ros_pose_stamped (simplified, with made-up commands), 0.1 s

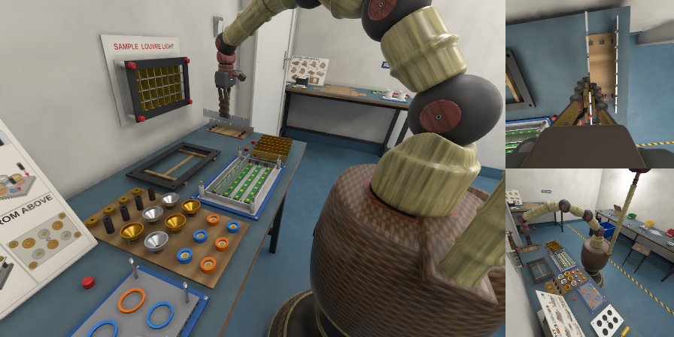R 745 -287 106, 0 0 -100, 7 -100 0, 2. Base. Camera 150 530 412, 41 -76 -50, -86 -50 7
pose: {position: {x: 0.7448, y: -0.2871, z: 0.1064}, orientation: {x: 0.999, y: 0.036, z: 0.002, w: 0.000}}
gripper: {position: 0.0022}
base: {forward: 0.0000, left: 0.0000, turn_left: 0.000}

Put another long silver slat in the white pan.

pose: {position: {x: 0.7167, y: -0.2591, z: 0.1231}, orientation: {x: 0.999, y: -0.034, z: 0.002, w: 0.000}}
gripper: {position: 0.0000}
base: {forward: 0.0003, left: 0.0000, turn_left: 0.000}
